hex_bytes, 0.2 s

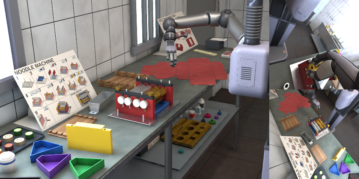R 172 515 1735, 0 100 0, -5 0 -100, 18, tips 13 24 105, 20 54 105, 6 55 105, -9 36 47. Base. Camera 714, -1 35 94, 100 3 0

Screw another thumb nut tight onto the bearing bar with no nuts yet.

7B48D18228047EA620F65800800800800800800800800800800800800800800800
